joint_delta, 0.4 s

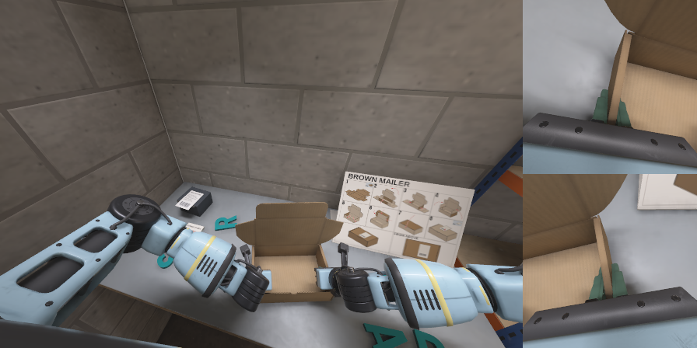R joints 77 42 -117 115 15 -61 97, 414 -172 36, 58 9 -81, 14 -99 0, 9. L joints 80 17 -121 109 31 -78 122, 374 70 24, 51 7 -86, 15 -99 1, 9. Torso joints 519. Base. Camera 93 10 660, 81 9 -58, 11 -99 0

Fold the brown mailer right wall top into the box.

R488493497475494518500495 L499502495503478494512491 T499 B500500500
